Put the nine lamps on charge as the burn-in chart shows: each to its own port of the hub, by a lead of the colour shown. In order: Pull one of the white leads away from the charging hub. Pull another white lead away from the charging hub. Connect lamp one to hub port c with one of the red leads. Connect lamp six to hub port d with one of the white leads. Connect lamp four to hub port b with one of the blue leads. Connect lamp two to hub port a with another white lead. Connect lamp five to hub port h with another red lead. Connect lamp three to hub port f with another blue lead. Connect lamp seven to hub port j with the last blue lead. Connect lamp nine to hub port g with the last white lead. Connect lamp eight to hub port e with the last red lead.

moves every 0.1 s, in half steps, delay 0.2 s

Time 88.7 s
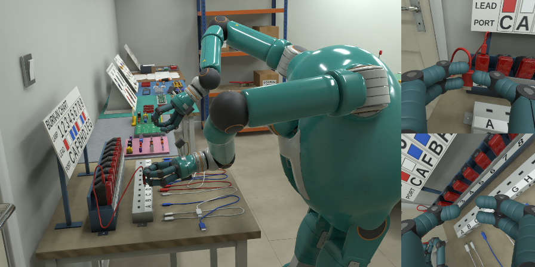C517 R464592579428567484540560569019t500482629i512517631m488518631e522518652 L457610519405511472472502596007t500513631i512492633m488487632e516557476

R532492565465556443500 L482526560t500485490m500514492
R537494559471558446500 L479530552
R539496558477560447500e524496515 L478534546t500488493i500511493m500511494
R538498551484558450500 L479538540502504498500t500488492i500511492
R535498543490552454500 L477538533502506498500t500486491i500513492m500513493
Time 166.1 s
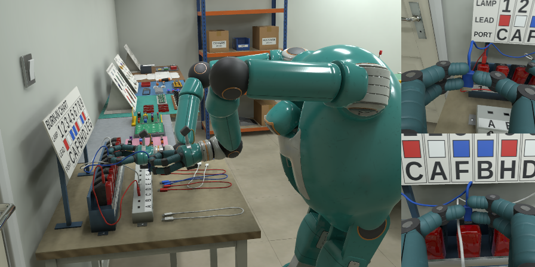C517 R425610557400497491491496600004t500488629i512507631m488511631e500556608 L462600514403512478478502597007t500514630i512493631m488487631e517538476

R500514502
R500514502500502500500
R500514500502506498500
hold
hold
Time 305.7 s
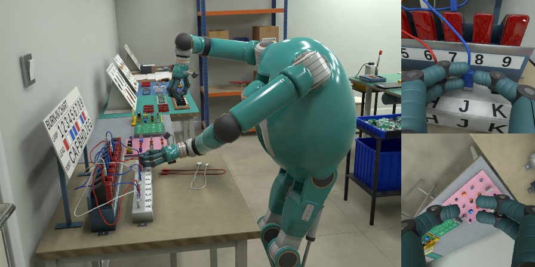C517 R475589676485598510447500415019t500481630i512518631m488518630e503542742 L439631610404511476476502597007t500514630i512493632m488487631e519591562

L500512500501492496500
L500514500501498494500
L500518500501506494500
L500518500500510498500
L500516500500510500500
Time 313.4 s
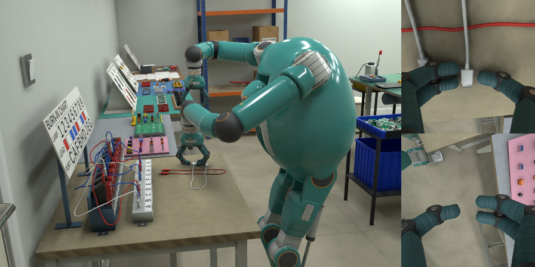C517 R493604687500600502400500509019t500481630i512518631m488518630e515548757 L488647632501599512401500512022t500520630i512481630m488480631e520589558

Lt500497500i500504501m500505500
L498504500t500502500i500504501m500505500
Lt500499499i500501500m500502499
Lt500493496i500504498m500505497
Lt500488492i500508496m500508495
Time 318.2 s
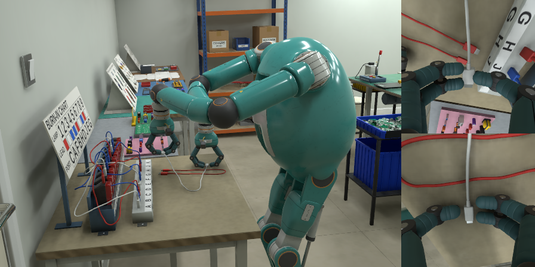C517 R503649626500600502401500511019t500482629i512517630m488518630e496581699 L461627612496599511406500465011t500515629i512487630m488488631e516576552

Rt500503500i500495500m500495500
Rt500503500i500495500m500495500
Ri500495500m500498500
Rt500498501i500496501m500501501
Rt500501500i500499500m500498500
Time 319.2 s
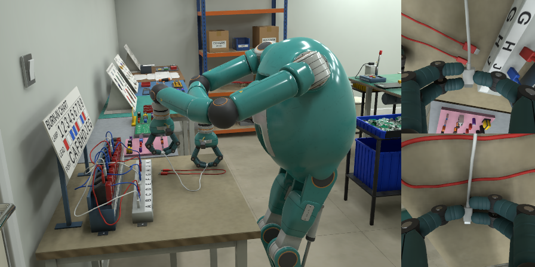C517 R503649626500600502401500511006t500487628i512509629m488511630e496581699 L461627612496599511406500465011t500515629i512487630m488488631e516576552

hold
hold
L508516467500492500500
L517532432500482500500
L521540414500478500500
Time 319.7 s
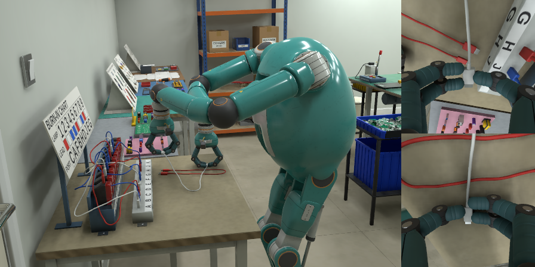C517 R503649626500600502401500511005t500488628i512508629m488511630e496581699 L461627612496599511406500465011t500515629i512487630m488488630e516576552

L521542416500478500500
L519542432500482498500
L512538453500488498500
L505532478500494500500
L499530496
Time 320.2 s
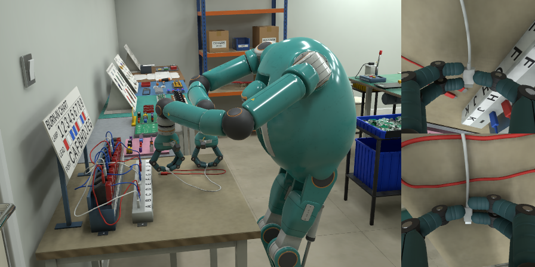C517 R503649626500600502401499511005t500488628i512508629m488511630e496581699 L466637592494599510414500449011t500515629i512487630m488488630e526582537

L495526505
L495524507
L495518507
L497512508
L497506504
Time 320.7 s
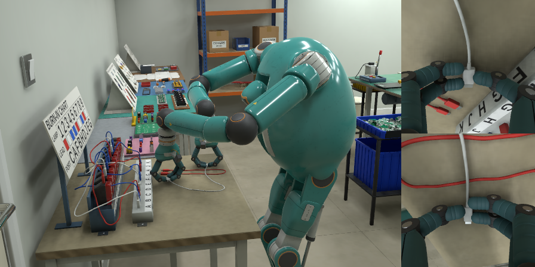C517 R503649626500600502401500511005t500488628i512508629m488511630e496581699 L466645590494599510415500447011t500515629i512487630m488488630e528585537

hold
hold
Lt500494497i500506497m500506497
Lt500498499i500502499m500502499
Lt500501500i500499500m500499500
Lt500502500i500498500m500498500
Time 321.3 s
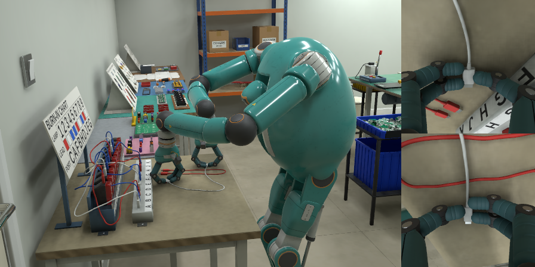C517 R503649626500600502401499511005t500488628i512508629m488511630e496581699 L465647591494599510415500447011t500515629i512487630m488488630e528586539

Lt500503500i500497500m500496500
Lt500504500i500496500m500496500
Lt500505500i500496500m500495500
hold
Lt500504500
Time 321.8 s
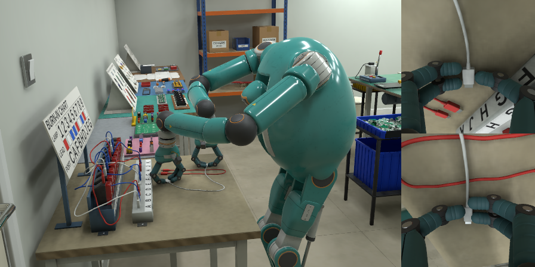C517 R503649626500600502401499511005t500488628i512508629m488511630e496581699 L466647591494599510415500447017t500518630i512483630m488484631e528586538

hold
hold
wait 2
L499502492
L504502488
L503504490
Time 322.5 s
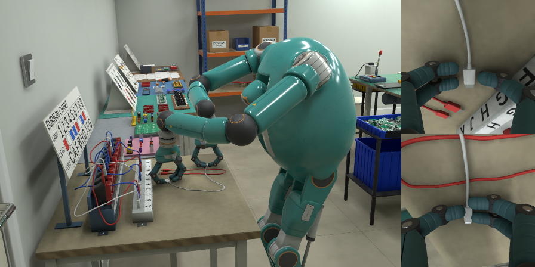C517 R503649626500600502401499511005t500488628i512508629m488511630e496581699 L466647591493599510415500447023t500521629i512481630m488481631e528586538

Lt500500501
Lt500499500
Lt500498500i500499501
Lt500498500
Li500499502
L500504500500498500500
L500502500500492500500
L500502502500488500500
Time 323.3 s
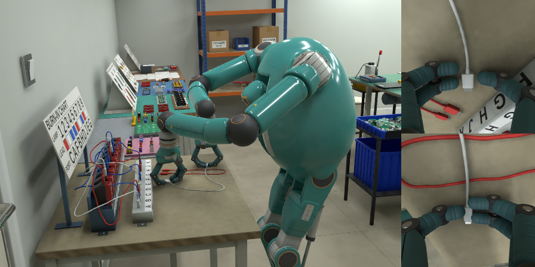C517 R503649626500600502401500511005t500488628i512508629m488511630e496581699 L466647590494599510415500447023t500520630i512481630m488481631e529586537

hold
Li500498502
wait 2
L500504502t500495500i500504501m500505500
L500506502
Lt500495500i500504501m500505500
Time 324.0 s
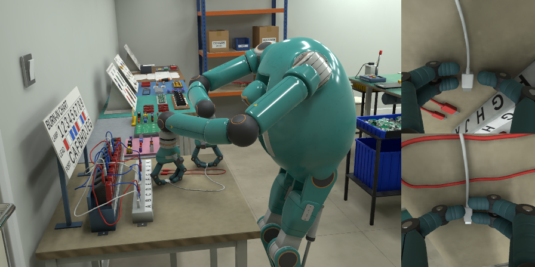C517 R503649626500600502401499511005t500488628i512508629m488511630e496581699 L466647590493599510419500442022t500520630i512482630m488481631e529586537

L498504500500498500500t500497500i500504501m500505500
Lt500500499i500504501m500502500
Lt500502500i500504501m500500499
Li500504501
Li500504501
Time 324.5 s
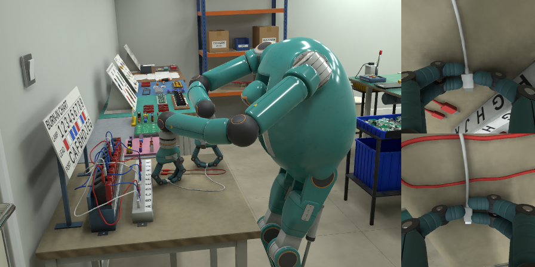C517 R503649626500600502401499511005t500488628i512508629m488511630e496581699 L466647590493599510419500441011t500515630i512487630m488486631e529586538

Lt500501500i500504501
Lt500499500i500499501
Lt500494497i500502498m500504498
Lt500488494i500506496m500508496
Lt500486492i500510495m500511495
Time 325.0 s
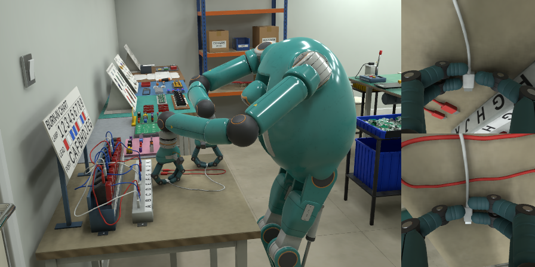C517 R503649626500600502401499511005t500488628i512508629m488511630e496581699 L466647590493599510419500441011t500517629i512492630m488486630e529586538

hold
Lm500511495
R500500502 L500498500t500487492i500510495
R500492502500498498500 L500488498
R494470501500492500500 L501468496500494500500
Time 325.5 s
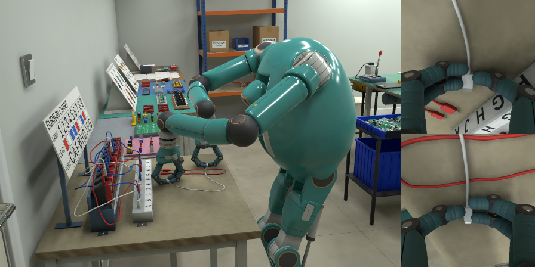C517 R503649626500600502401499511005t500488628i512508629m488511630e496581699 L466647590493599510419500441008t500514629i512492629m488487630e529587538

R488446498500482500500 L503446492500488500500
R480422499500470498500t500513492i500491495 L506426487500480500500
R471406502500462498500e481432506 L507412481500472500500
R467402502500456500500 L507410481500468500500
R466406501500452500500 L508414483500466500500
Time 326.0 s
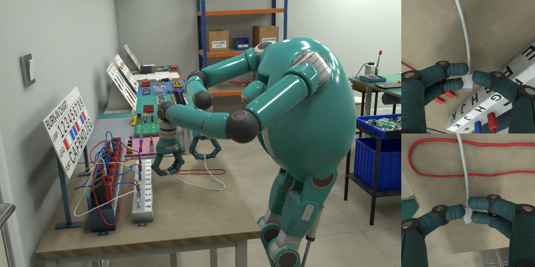C517 R501640626500600502400500500005t500488629i512508629m488511630e494574700 L467638589492599509423500436007t500514629i512492630m488487630e529582534

R462414501500448498500 L508420487500466498500
R455420502500444500500 L506424489500466498500
R451424502500438500500t500513492i500490495m500487493 L505426491500464498500e493460493
R445424503502432500500 L506424489500460498500e493444491
R441426502502428500500 L506426489498458500500e493438489
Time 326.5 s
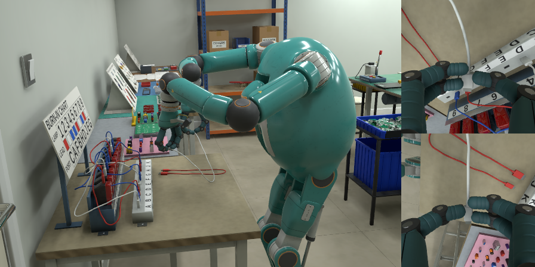C517 R491615627500600501410500456005t500488629i512508629m488511631e491557701 L469614584490599507447500415007t500514629i512492630m488487630e528572530

R443430503500428500500 L507432491498460500500e495434491
R445440503500432500500 L507440493500464498500e499438492
R449444503500438502500 L505442495500466500500e501442494
R459460503500450502500 L505460495500472500500e500460498
R469470502500462502500 L503470496500480500500e500470498
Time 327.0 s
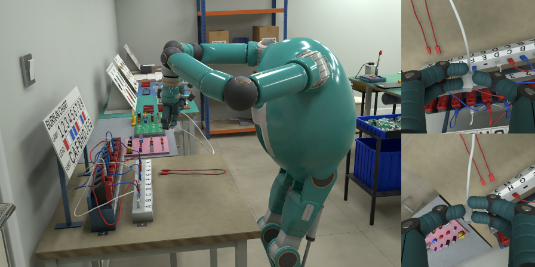C517 R474593627499600501460500408004t500488629i512507630m488511631e490545699 L471592581488599502485500401007t500514629i512492630m488487630e527555527

R484484500502478500500 L500484498500490500500e502480498
L500496500
R500500500
R500500500500500502500
hold
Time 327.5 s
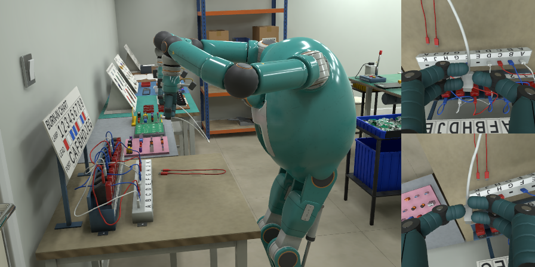C517 R468586628499600501489501401004t500488629i512507630m488511631e491541697 L472586580488599500501500400007t500514629i512492630m488487630e527548527

hold
R500502502499474506500 L500502500495524505500
R498502502500446514500 L498502498490548513500
R496504501503428521500 L498504498484562516500
R496504501509418525500 L496504497479570519500
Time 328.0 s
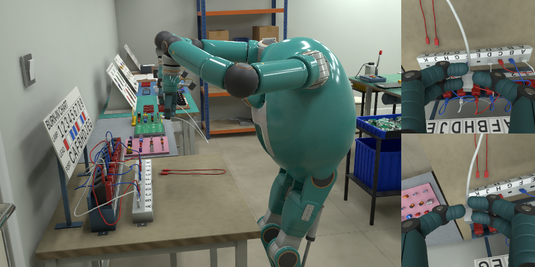C517 R467586628497600501491500400004t500488629i512507630m488511631e491541698 L471585580487599500498499400007t500514629i512492630m488487630e528548527

R494506501514412528500 L496506499473578521500
R490506501518406531500e501488520 L494508499467580520500
R488506502526404536500e503484523 L494508499463580521500
R488506502531404538500e503486521 L494508499459580523500
R486506500537406541500e504484517 L492508497455578522500
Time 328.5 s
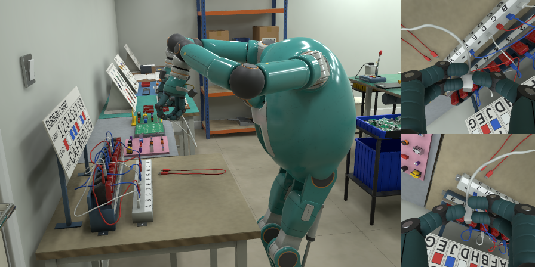C517 R465587628473596498567517428004t500488629i512507630m488511631e491540703 L470587580466594494435472429007t500514629i512492630m488487630e531548523

R484508500543412542500 L492510497451572520500
R482508500547420543500 L492510499449564519500
R482510500549428543500 L490510501451558520500
R476510501552434547500 L488512498449552521500
R468512500557438554500 L488514500447546521500
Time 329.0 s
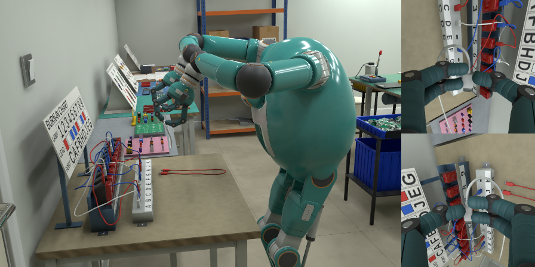C517 R460589628442581493580558513004t500488629i512507630m488511631e492536707 L467589579441580487419441505007t500514629i512492630m488487630e535547520

R456514498565444559500 L486518502445542523500
R446514497572450564500 L481520504442540525500t500489494i500508496m500509496
R438514494574460566500 L479522505440536526500m500510496
R434516493574470568500 L477522505438532526500t500487492i500510494m500511495
R434518493567480561500 L477522505440524524500t500488493i500510495
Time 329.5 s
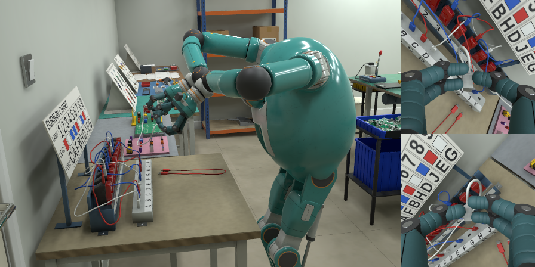C517 R451591628415552490527559576004t500488629i512507630m488511631e492532701 L463592579421559482444444561007t500514629i512492630m488487630e535549520

R434516493558488552500 L477520505442518525500t500487492i500510494
R438516494541494540500 L479520507446514523500t500490494i500508495m500509496
R446518495525498525500 L481518506455510520500t500489494i500509495m500510496
R452522496513500512500 L485514504464508515500i500508495
R456526494 L490512503474504513500
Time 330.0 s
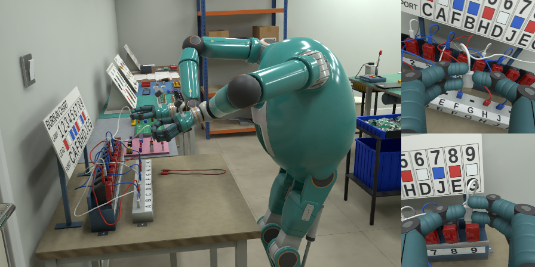C517 R432595626401506487487504599004t500488629i512507630m488511631e492538685 L456597580406527478472481594007t500514630i512492631m488487631e528556526

R460528495 L494506501487502508500i500509495
R462532495
R470528496500500500500
R480522497
R490512499
